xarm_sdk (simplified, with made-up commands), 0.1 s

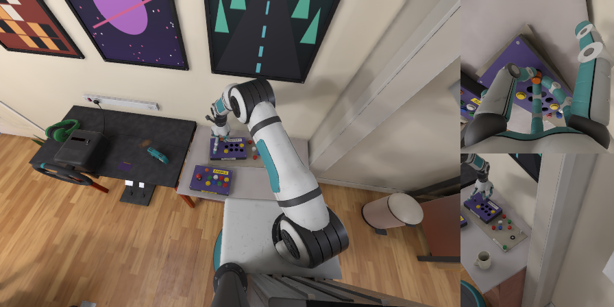R 607 278 70, 0 0 -100, 0 -100 0, 15, tips 0 -16 146, 89 -29 145, 9 12 146, -10 13 146, -100 -33 140. Camera 9 193 970, 48 3 -87, 6 -100 0
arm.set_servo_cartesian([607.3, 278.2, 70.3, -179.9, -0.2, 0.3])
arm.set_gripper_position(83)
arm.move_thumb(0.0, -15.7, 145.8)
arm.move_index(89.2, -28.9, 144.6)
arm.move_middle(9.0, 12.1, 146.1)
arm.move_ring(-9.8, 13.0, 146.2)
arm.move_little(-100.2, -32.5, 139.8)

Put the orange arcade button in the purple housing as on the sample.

arm.set_servo_cartesian([608.2, 278.0, 65.1, -179.9, -0.3, 0.4])
arm.set_gripper_position(3)
arm.move_thumb(0.0, -5.8, 140.8)
arm.move_index(89.4, -28.8, 144.5)
arm.move_middle(5.0, 5.1, 142.0)
arm.move_ring(-4.8, 5.0, 141.2)
arm.move_little(-100.1, -32.4, 140.2)
